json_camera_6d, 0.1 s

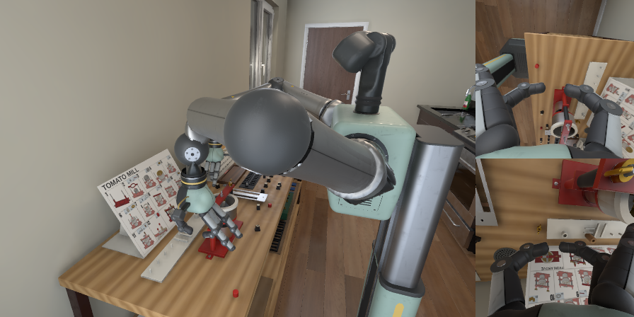R -101 92 1148, -3 97 22, -16 21 -96, 14, tips 0 -18 129, 23 103 129, 0 14 130, -23 101 131. L -102 195 664, 0 93 37, -94 -12 31, 27, tips 0 23 129, 23 -100 131, 0 -21 131, -23 -102 129. Base. Camera 676, 1 -93 -36
{"right": {"position": [-0.101, 0.092, 1.148], "rotation": [0.987, 0.066, -0.145, -0.156, 0.213, -0.965], "gripper": 0.014, "thumb": [0.000, -0.018, 0.129], "index": [0.023, 0.103, 0.129], "middle": [0.000, 0.014, 0.130], "ring": [-0.023, 0.101, 0.131]}, "left": {"position": [-0.102, 0.195, 0.664], "rotation": [-0.330, 0.349, -0.877, -0.944, -0.122, 0.307], "gripper": 0.027, "thumb": [0.000, 0.023, 0.129], "index": [0.023, -0.100, 0.131], "middle": [0.000, -0.021, 0.131], "ring": [-0.023, -0.102, 0.129]}, "base": [0.000, 0.000, 0.000]}

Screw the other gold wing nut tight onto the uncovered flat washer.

{"right": {"position": [-0.117, 0.114, 1.175], "rotation": [0.952, 0.120, -0.282, -0.299, 0.157, -0.941], "gripper": 0.013, "thumb": [0.000, -0.017, 0.129], "index": [0.023, 0.103, 0.129], "middle": [0.000, 0.015, 0.131], "ring": [-0.023, 0.103, 0.129]}, "left": {"position": [-0.102, 0.195, 0.664], "rotation": [-0.331, 0.349, -0.877, -0.944, -0.122, 0.307], "gripper": 0.027, "thumb": [0.000, 0.023, 0.129], "index": [0.023, -0.103, 0.128], "middle": [0.000, -0.021, 0.131], "ring": [-0.023, -0.102, 0.129]}, "base": [0.000, 0.000, 0.000]}
